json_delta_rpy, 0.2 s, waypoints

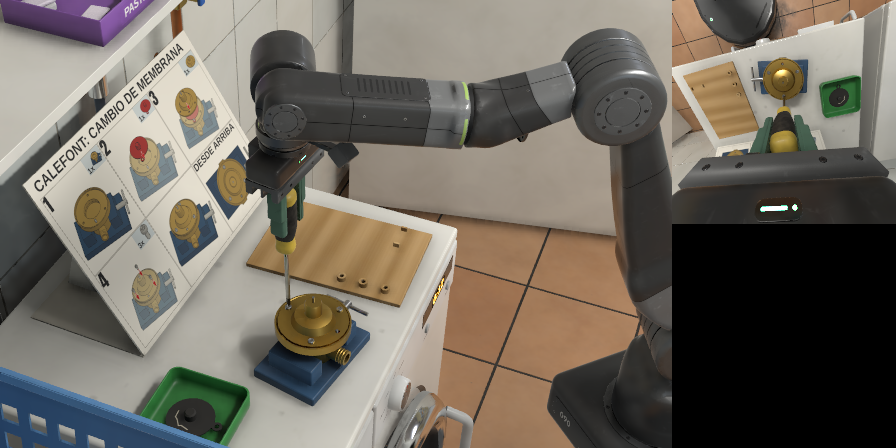R 545 -252 243, 0 0 -100, 81 59 0, 29. Camera 923 725 1152, -31 -68 -66, -91 40 1

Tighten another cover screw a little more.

{"arm": {"position": {"x": 0.2, "y": -0.2, "z": 0.1}, "rotation": {"roll": -0.2, "pitch": -0.2, "yaw": -0.1}, "grip": 0.18}}
